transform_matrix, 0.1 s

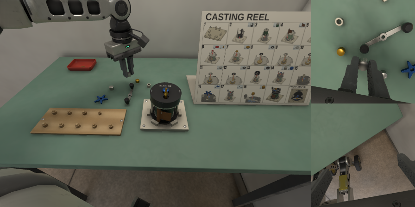R 400 -357 1075, 0 0 -100, 0 -100 0, 110. L 487 292 927, 1 0 -100, -92 40 -1, 16. Base. Head 22 45. Camera 115 30 1203, 65 26 -71, 37 -93 0
right matrix: 1.000 -0.001 0.000 0.400 -0.001 -1.000 0.000 -0.357 0.000 0.000 -1.000 1.075; gripper: 0.110
left matrix: -0.397 -0.918 0.007 0.487 -0.918 0.397 0.000 0.292 -0.003 -0.007 -1.000 0.927; gripper: 0.016
base: 0.000 0.000 0.000
head: 0.379 0.790

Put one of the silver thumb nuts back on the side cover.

right matrix: 1.000 0.000 0.000 0.400 0.000 -1.000 0.000 -0.357 0.000 0.000 -1.000 1.075
left matrix: -0.265 -0.964 -0.001 0.457 -0.964 0.265 -0.003 0.252 0.003 0.000 -1.000 0.955; gripper: 0.000
